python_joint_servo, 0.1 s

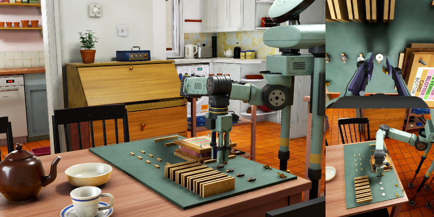R joints 13 97 -81 110 -81 96 -105, 566 313 808, 0 0 -100, 39 -92 0, 33. Torso joints 544. Base. Camera 946 1600 1199, -14 -98 -16, -99 15 -2
arm.servo_j([0.229, 1.688, -1.414, 1.923, -1.407, 1.672, -1.829])
arm.gripper.move(0.033)
torso.move(0.544)
base.move(0.000, 0.000, 0.000)

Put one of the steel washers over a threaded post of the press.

arm.servo_j([0.231, 1.673, -1.434, 1.931, -1.426, 1.657, -1.827])
